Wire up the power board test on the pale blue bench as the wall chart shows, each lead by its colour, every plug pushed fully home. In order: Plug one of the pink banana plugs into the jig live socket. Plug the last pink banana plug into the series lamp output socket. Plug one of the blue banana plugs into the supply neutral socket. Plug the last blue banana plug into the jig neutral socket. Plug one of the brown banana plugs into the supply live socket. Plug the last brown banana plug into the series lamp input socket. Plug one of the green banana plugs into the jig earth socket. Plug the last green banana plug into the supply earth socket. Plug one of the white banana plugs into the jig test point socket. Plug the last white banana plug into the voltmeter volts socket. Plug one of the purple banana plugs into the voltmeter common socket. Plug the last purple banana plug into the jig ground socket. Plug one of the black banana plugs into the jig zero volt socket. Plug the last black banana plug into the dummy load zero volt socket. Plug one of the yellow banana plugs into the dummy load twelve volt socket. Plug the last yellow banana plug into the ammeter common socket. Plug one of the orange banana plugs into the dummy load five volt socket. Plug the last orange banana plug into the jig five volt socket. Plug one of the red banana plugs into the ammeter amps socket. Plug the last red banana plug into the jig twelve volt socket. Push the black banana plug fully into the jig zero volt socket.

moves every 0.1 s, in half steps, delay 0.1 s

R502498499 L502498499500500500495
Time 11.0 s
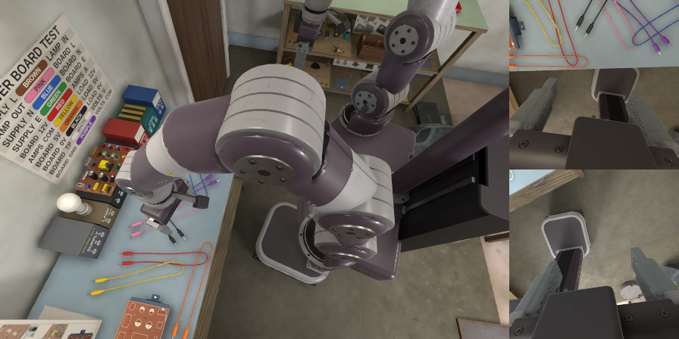C563 R545627413500600500540500592094e579529370 L456647294499600500540500592094e507542284

R509504498500502500500 L496506501501496502500
R522512498500508500500 L484518502502492506491
R539522497500514500500 L468532505502486509500
R553534496500518500500 L455546508504480512487
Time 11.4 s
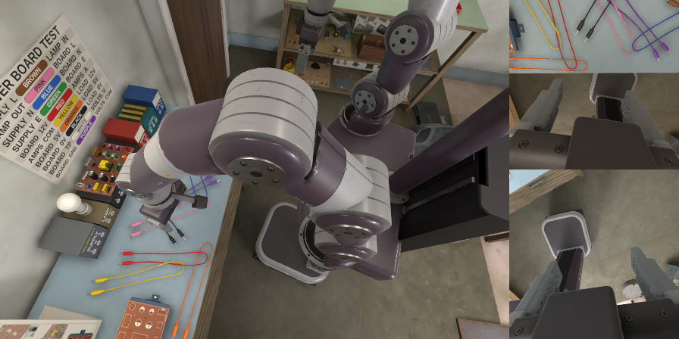C563 R549630413500600499545501589094e580529370 L452651295496600501534500594079e503545285

R564542497500524500500 L445556511504476515500
R574548497502528499500e508506507 L437564511502472516488
R573546496502526499500 L436566513500470516500
R565540495502522499500 L435566511497470515488
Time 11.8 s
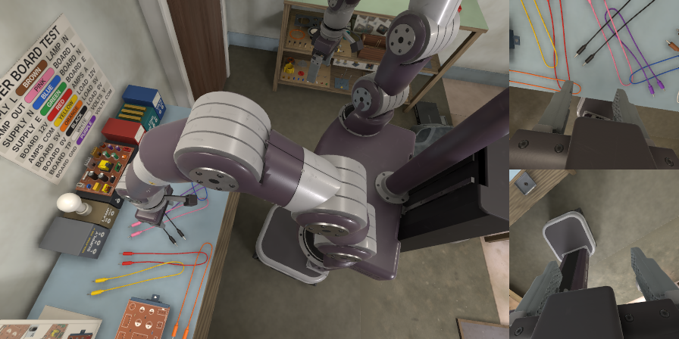C563 R564640413499600500561501579094e581530372 L439665298486599501514501599054e492556288

R550532496502518499500 L435566508494470515500
R536522497500512497500 L435568508491468517489
R522510498500506497500 L435568508491468520500
R510504500 L433566509493472521493
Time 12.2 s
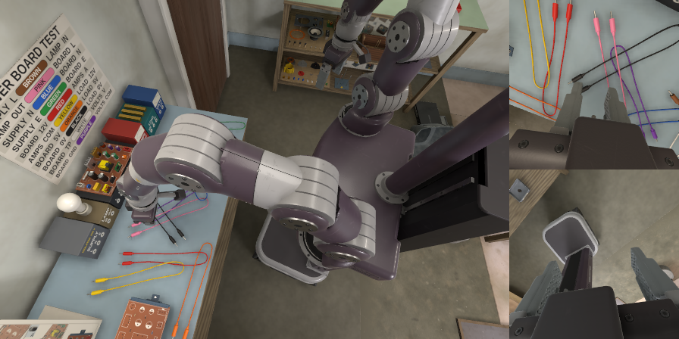C563 R571646413500600500569500573094e582531376 L422682300475596489487508599024e482572294

R504500499 L432566508497474522500
L433568509499476524500
L438564508500478526500
L445558508500480526500
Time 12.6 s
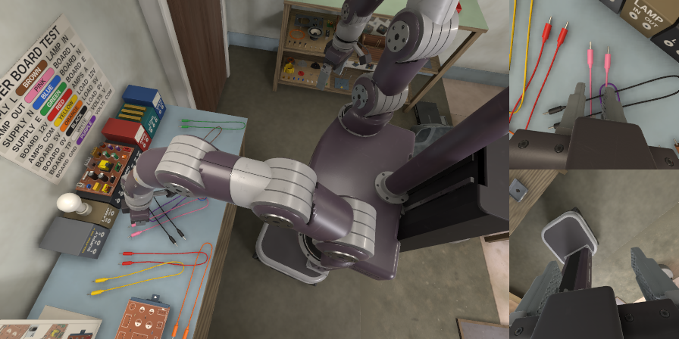C563 R571646413500600500569500573094e582531376 L408697302463591483468505595025e476592298

L455544508500484523500
L468530505502490519503
L482516504501494514500
L496504501501498507496
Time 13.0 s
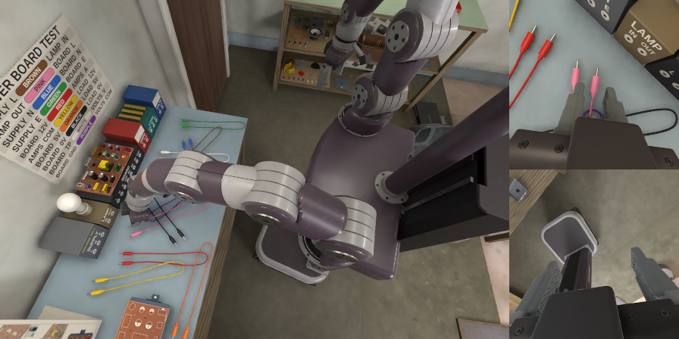C563 R572646413500600500569500573094e582531376 L402704303455587480461500592028e476604299

hold
hold
hold
hold
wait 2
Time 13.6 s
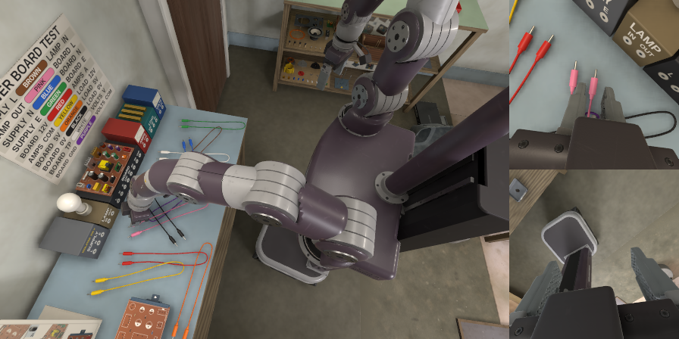C563 R572646413500600500569500573094e582531376 L402704303454587480461500592023e476605299

R504498499
hold
hold
L500500497
L498516497502500496500
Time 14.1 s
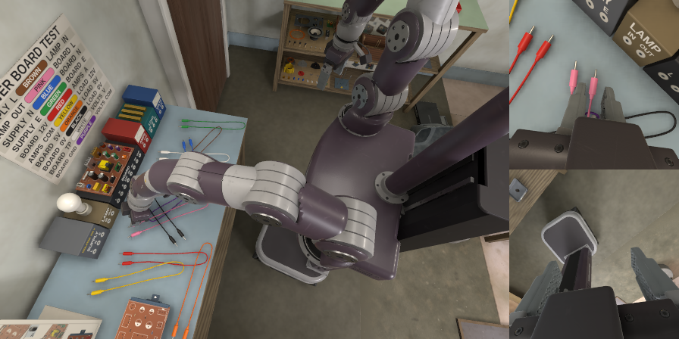C563 R572646413500600500569500573094e582531376 L402704303454587480461500592023e476605299

L493532498505502491500
L493540498504502492500
L496538498502500496500
L500526497
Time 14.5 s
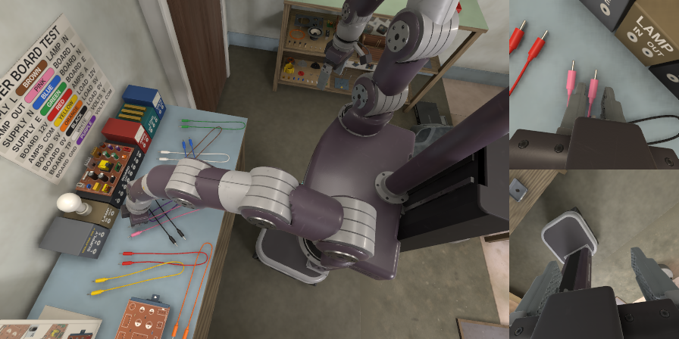C563 R572646413500600500569500573094e582531376 L401711303459589483461500592023e473613298

L502512499
hold
hold
L502498499
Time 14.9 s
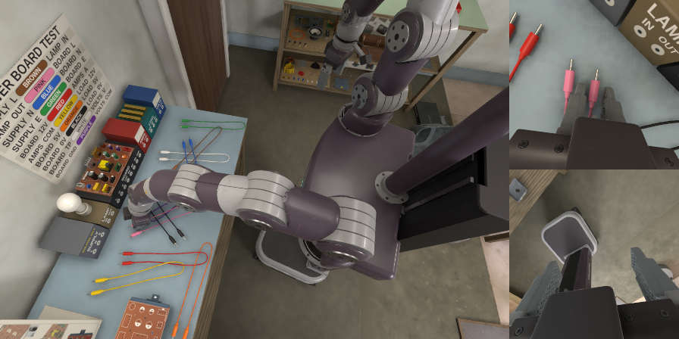C563 R572646413500600500569500573094e582531376 L401714302459590483461500592023e473615298

L502498499500500500477
hold
hold
hold
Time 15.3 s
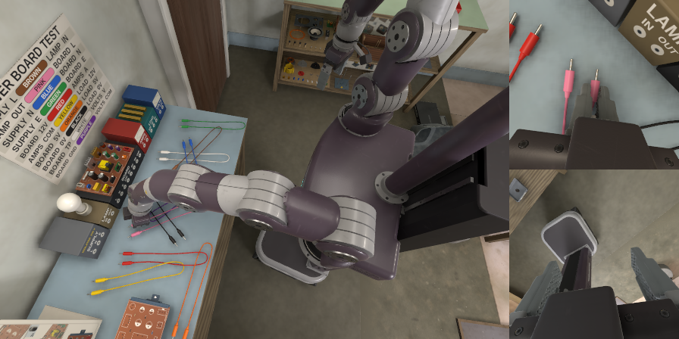C563 R572646413500600500569500573094e582531376 L401714302459590483461500592010e473615298

hold
L502494499
L502490499
hold
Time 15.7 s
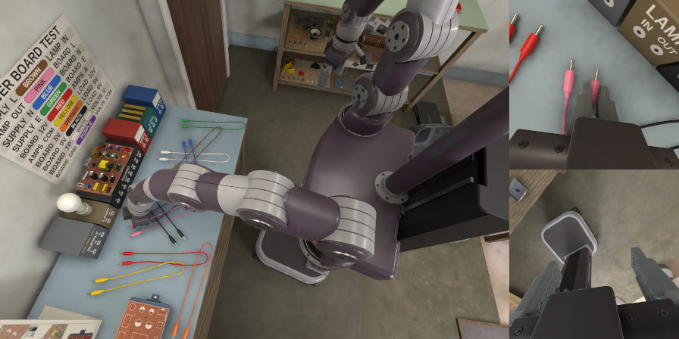C563 R572646413500600500569500573094e582531376 L401713302459590483461500592010e473614298

L502496499
hold
hold
L510480503
L515460506500502500500
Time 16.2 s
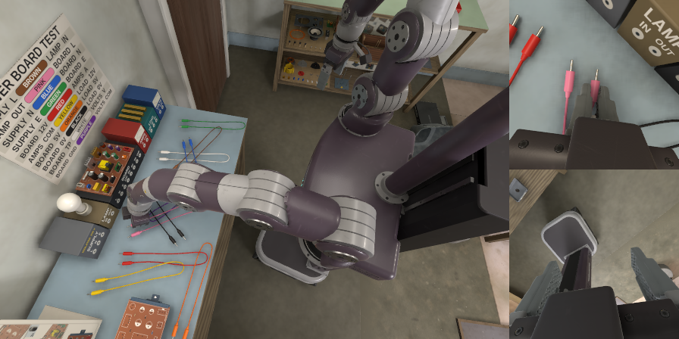C563 R572646413500600500569500573094e582531376 L401711303459589483461500592010e474612299

L519436508500510497500
L522418511502518496500
L522402511500526497500
L519396511499532498500
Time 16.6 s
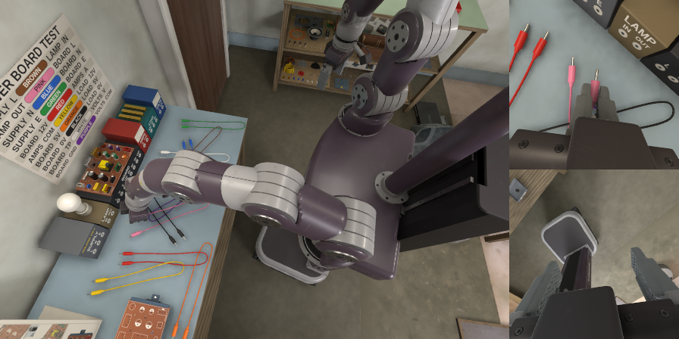C563 R572646413500600500569500573094e582531376 L404697305458590488471500596010e476593298

L519394511499534498500
L517394512497534500500
L517394512497534500500
L517394512498534501500
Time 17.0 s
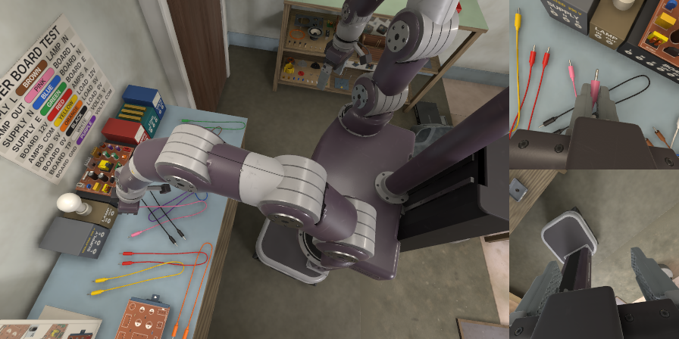C563 R572646413500600500569500573094e582531376 L408674308455589497496501600010e483571295

L516402510502532503500
L514412512504530505500
L510434510504524505500
L508458507503516500500
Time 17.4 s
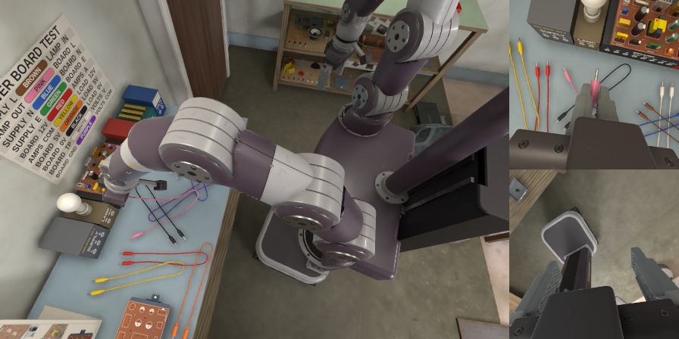C563 R572646413500600500569500573094e582531376 L411653310452587509521501598010e490558291

L502478503
hold
L502498499501500502500
hold
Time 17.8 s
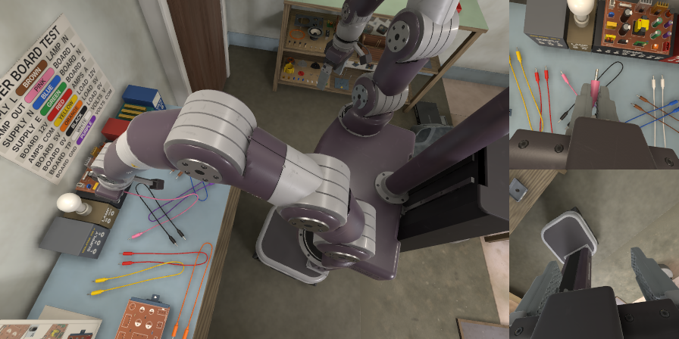C563 R572646413500600500569500573094e582531376 L411650311453588511524500597010e491556291

R503498498
hold
R502500499 L502500499
R502512499e500512500 L502510499e498510501
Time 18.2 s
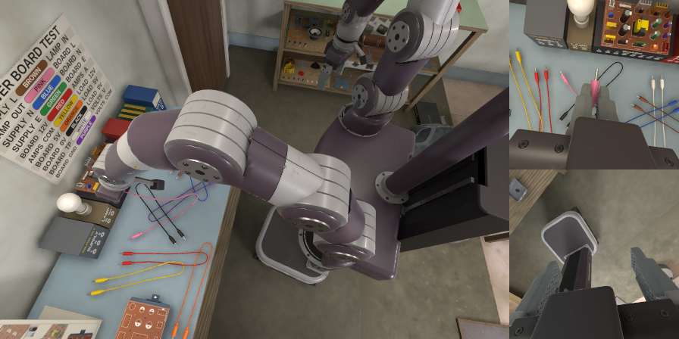C563 R572646413500600500569500573094e582531376 L411650311453587512524500597010e491556291

R502528499e502530499 L502526499e498528501
R502540499e500540500 L502540499e498540501
R502548499e497542510 L502548499e496546501
R503546500e497540510 L503546500e497544502
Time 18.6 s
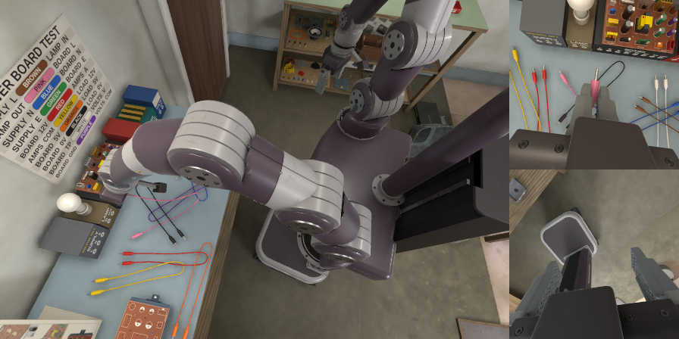C563 R572654412500600500569500573094e582538377 L411659311453587512524500597010e490564291

R503540500e500540503 L503540500e498540501
R503534498e502538496 L502534499e500538500
R503526498e503536488 L503526498e504534499
R502512499e504522486 Le506520498
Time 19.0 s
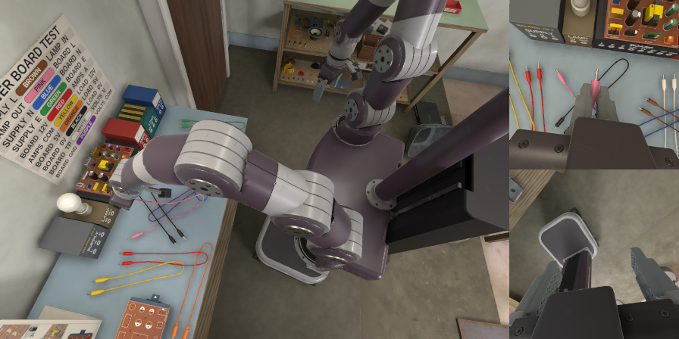C563 R572662412500600500569500573094e582547376 L411667311453587512524500597010e491572291

hold
hold
hold
hold
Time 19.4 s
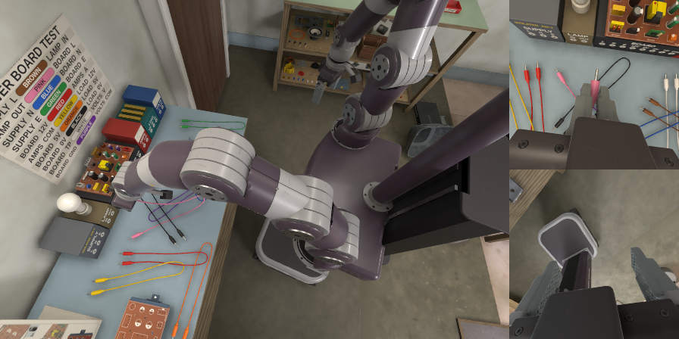C563 R572663413500600500569500573094e582548376 L411667311453587512524500597010e491573291

L494512502
L488528507
L480546511500498500500
L473560514
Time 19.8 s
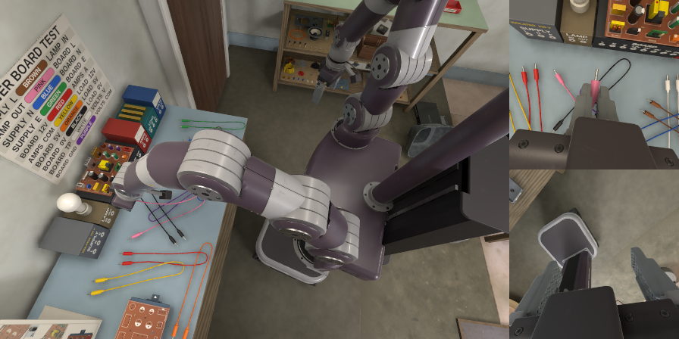C563 R572663413500600500569500573094e582548376 L409672312453588512524500597010e487578292

L468572518500498503500
L465580520501496504500
L463582521501496504500
L465580520
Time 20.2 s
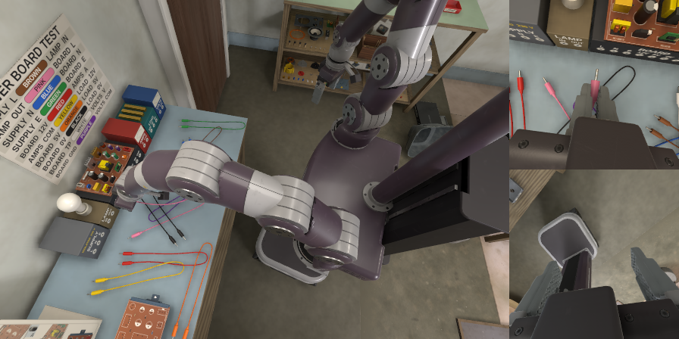C563 R572663413500600500569500573094e582548376 L400691317452587510521500598010e478595297

L468570515501498502500
L470560511
L478544507500498503500
L487526503
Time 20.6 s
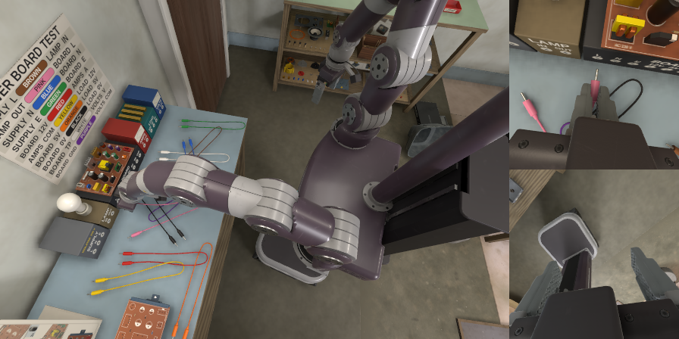C563 R572663413500600500569500573094e582548375 L394705320452587510520500598010e473611299

L494512499501500502500
hold
hold
hold
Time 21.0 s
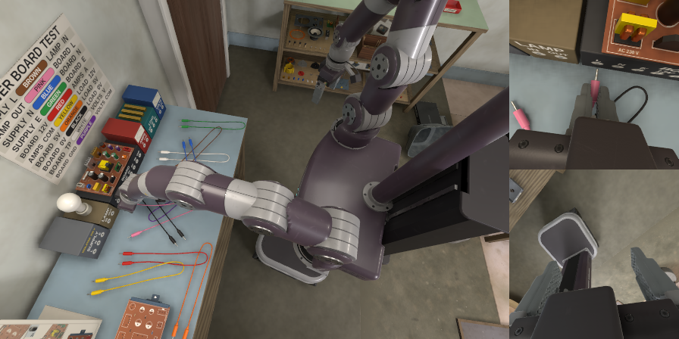C563 R572663413500600500569500573094e582548376 L393707320451587510520500598010e473613299

hold
L499496498
L496496498
L493496498
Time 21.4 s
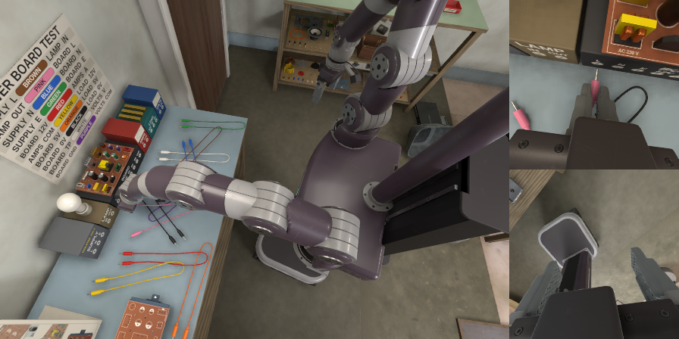C563 R572663413500600500569500573094e582548376 L392706320451587510520500598010e473613299

L490498500
L491498502
L491498502
L490498500
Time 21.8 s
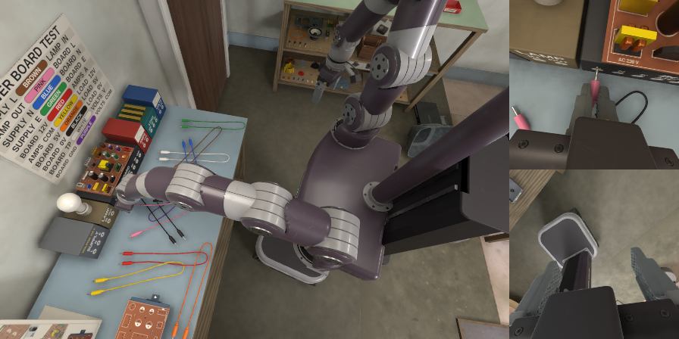C563 R572663413500600500569500573094e582548376 L390706320452587510520500598010e472616299

L488498502
L487498503
L487498503
L487498503
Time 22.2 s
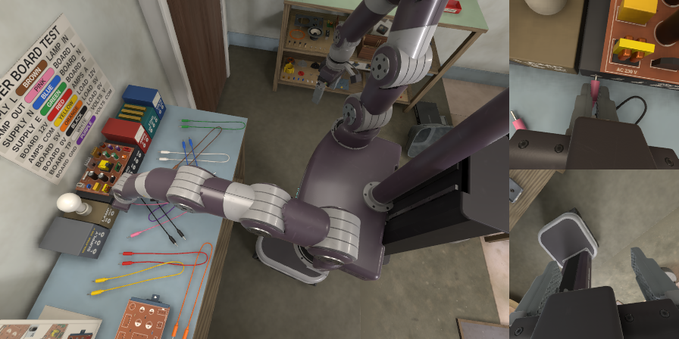C563 R572663413500600500569500573094e582548376 L388706321452587510520500598010e472618299

L484498502
L481496502
L488496502
L496496501
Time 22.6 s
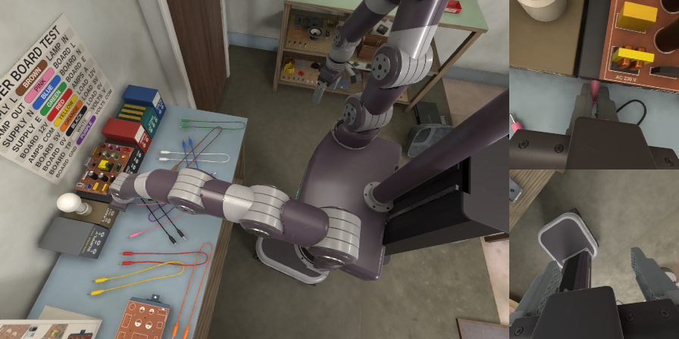C563 R572663413500600500569500573094e582548376 L387706321453588509520500598010e471621299

L500496500
hold
hold
hold
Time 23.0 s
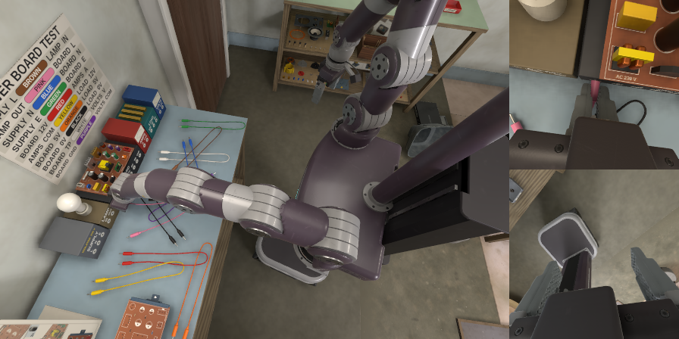C563 R572663413500600500569500573094e582548376 L387706321452587510520500598010e471619299

L500498500501500502515
L502496499501500502508
L508484497
L513468494
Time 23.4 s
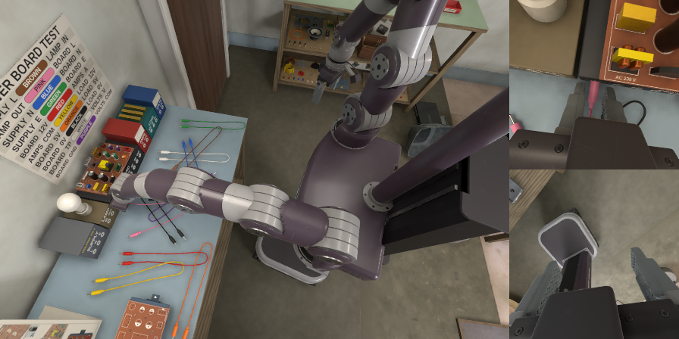C563 R572663413500600500569500573094e582548376 L387705321451587510520500598018e472617299

L522460483500490500500
L528462465500478500500
L526476456498472501500
L523494451497466500504
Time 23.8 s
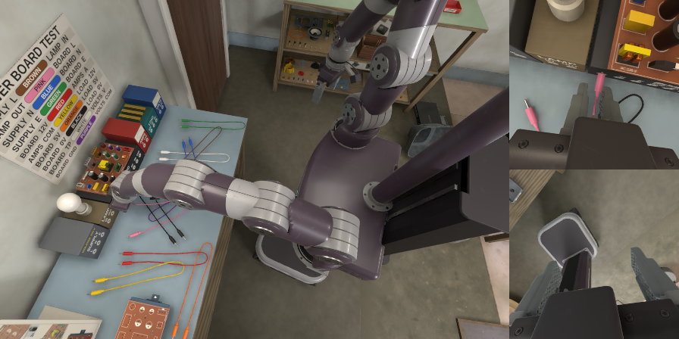C563 R572663413500600500569500573094e582548376 L391698316450586505509500600018e474606297

L521502450499464498500
L524504450500464500500
L527508448500466500500
L529510449498466501500
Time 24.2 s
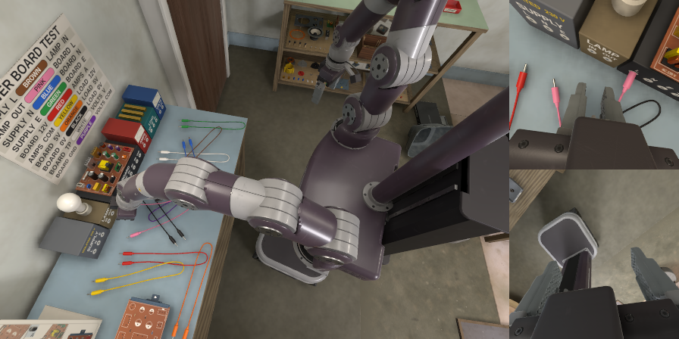C563 R572663413500600500569500573094e582548376 L396699305450587492483499599022e476604296

L527512453497468500500
L523512459499472498500
L518510471500480500500
L514508482500488500500
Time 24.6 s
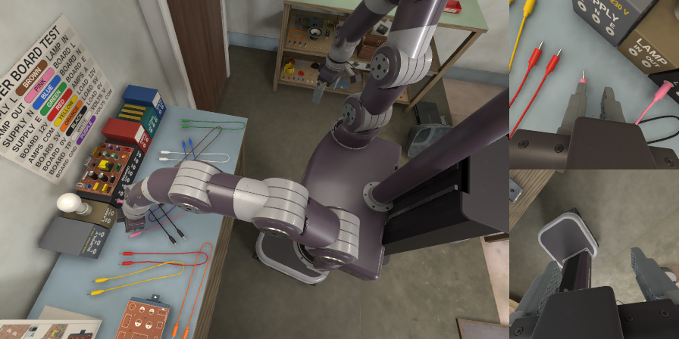C563 R572663413500600500569500573094e582548376 L402702295454587481460499592022e478605294

L510504490
hold
L502498499
hold
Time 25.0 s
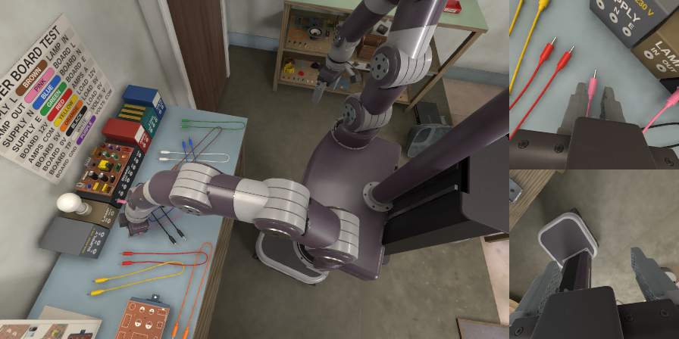C563 R572663413500600500569500573094e582548376 L403703294455587479458500591022e478605294

L500500500
L496516498
L495534497500502500500
L495542497
L496542498498502501500
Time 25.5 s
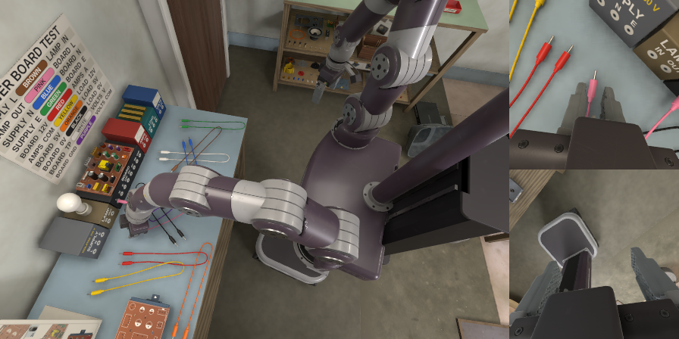C563 R572663413500600500569500573094e582548376 L402708293455587479459500591022e476611294

L502528499
L503514500
hold
hold
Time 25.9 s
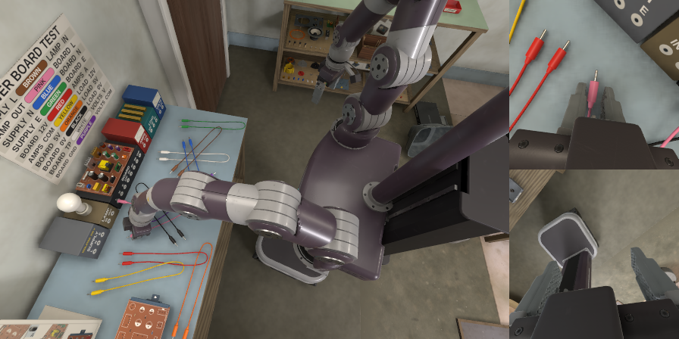C563 R572663413500600500569500573094e582548376 L401714293454587479459501591022e476615294

hold
L502498499500500500477
hold
hold
hold
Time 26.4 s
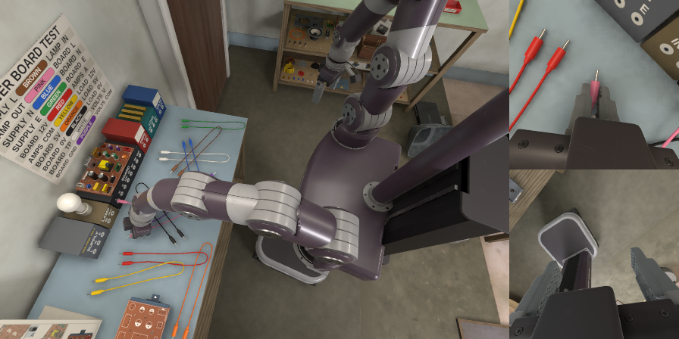C563 R572663413500600500569500573094e582548376 L401714293454586479460501591010e476615294

hold
L502494499
L502490499
hold
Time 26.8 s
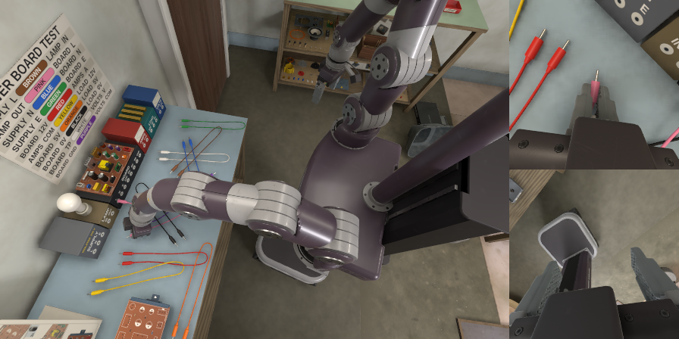C563 R572663413500600500569500573094e582548376 L401713293454586479460501591010e476614294

hold
L502496499
hold
L503494500
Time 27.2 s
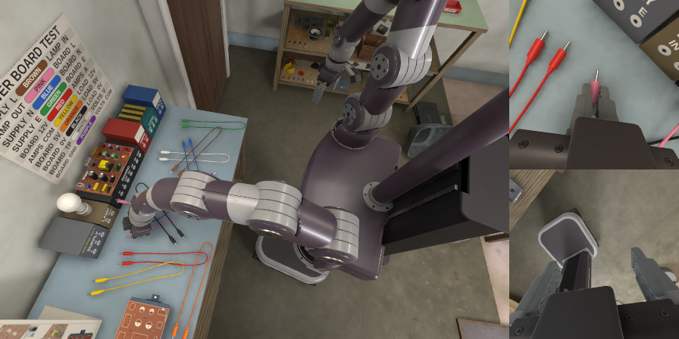C563 R572663413500600500569500573094e582548376 L401713293454586479460501591010e476614294

L507482502
L514464504500502500500
L520442509502510499500
L522430515500520497500
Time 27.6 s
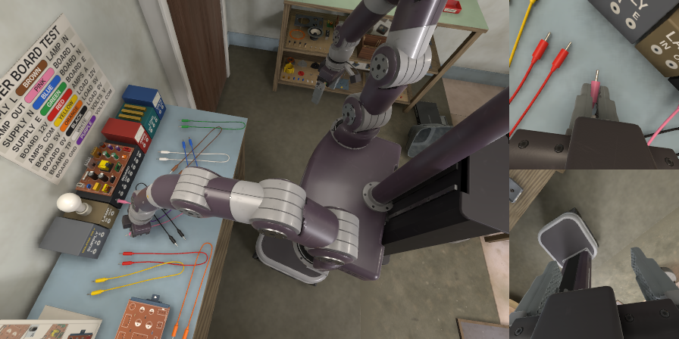C563 R572663413500600500569500573094e582548376 L404705295453586481463500593010e478606294

L512442518499526496500
L499462521499530496500
L485484522496532495500
L473498524498534497500
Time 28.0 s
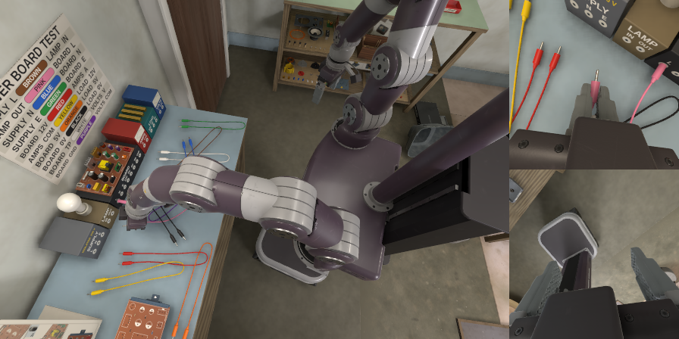C563 R572663413500600500569500573094e582548376 L403697300453588491487503599011e479597293

L468508528502534499500
L466514527503534500500
L460524527504534505500
L459532525507532505500
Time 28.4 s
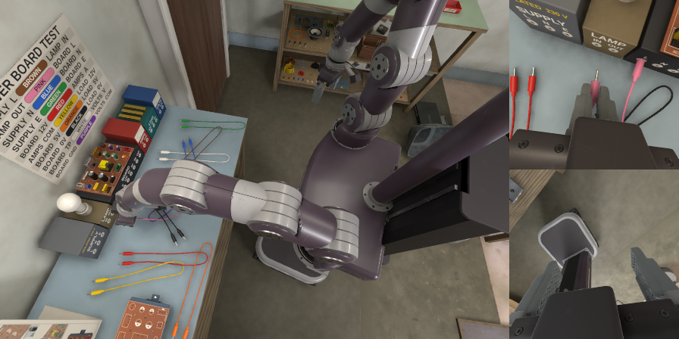C563 R572663413500600500569500573094e582548376 L394702306452588505513502599011e474603293

L468532518505520503500
L479526509505508503500
L490514503502504503500
L500502500
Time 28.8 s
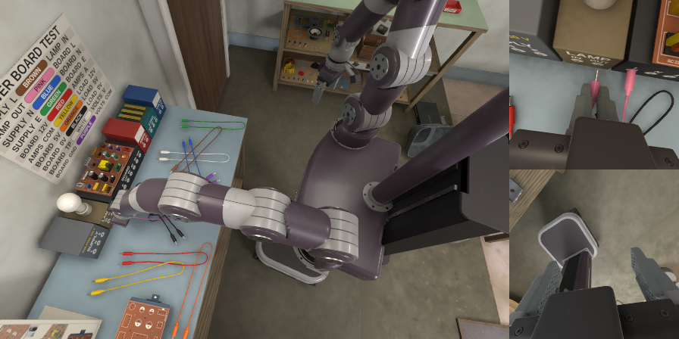C563 R572663412500600500569500573094e582548376 L390707308451587510520500598011e471612292

hold
hold
hold
hold
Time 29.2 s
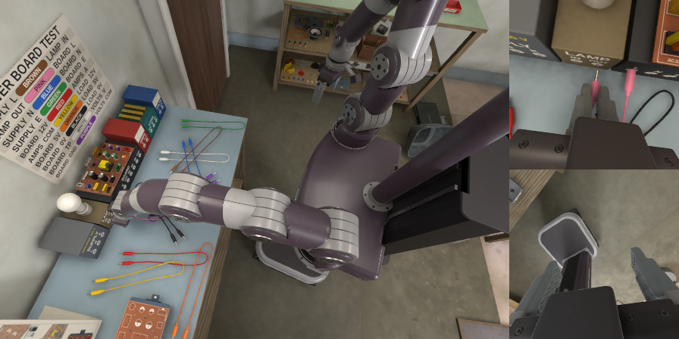C563 R572663413500600500569500573094e582548376 L390706308451587510520500598011e471612292

hold
L500498500
L497498500
L494498499
L492498499
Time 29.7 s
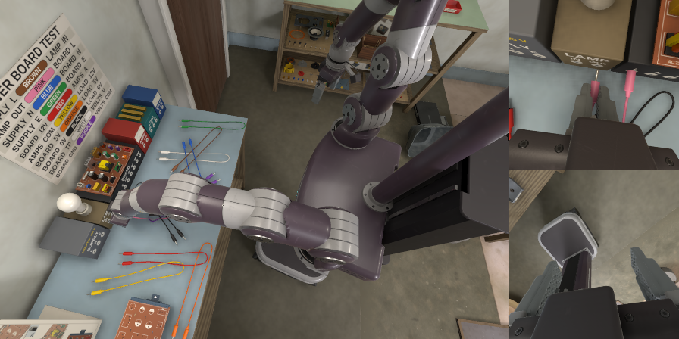C563 R572663413500600500569500573094e582548376 L389706308451587510520500598011e471613292

L492498499
L493496501
L491496502
L488496502
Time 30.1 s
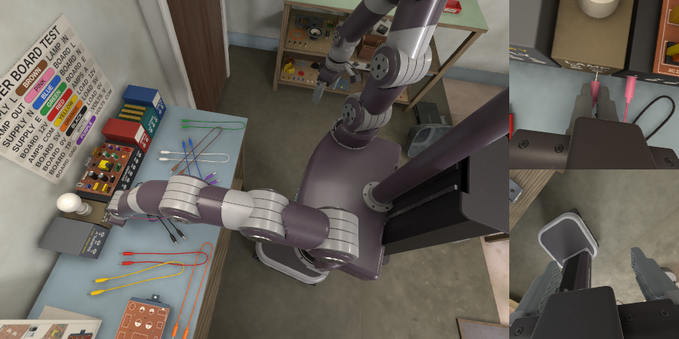C563 R572663412500600500569500573094e582548376 L387706308451587510520500598011e470615292

L487496503
L487498503
L487498503
L484498502
